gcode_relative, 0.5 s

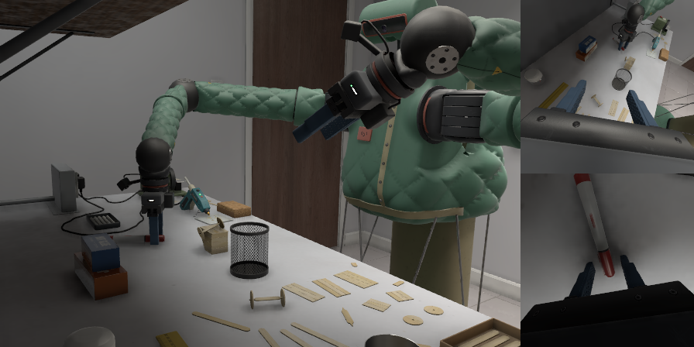R 771 -141 15, 0 0 -100, -49 -87 0, 46. L 690 382 310, 28 -77 -57, -94 -34 0, 71. Camera 1122 908 353, -53 -84 -16, -85 53 1

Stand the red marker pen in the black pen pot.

T1 G91 G1 X-0.3 Y0.0 Z0.3 A-0.1 B-0.4 C0.0 S0.0
T2 G91 G1 X-0.1 Y0.1 Z0.0
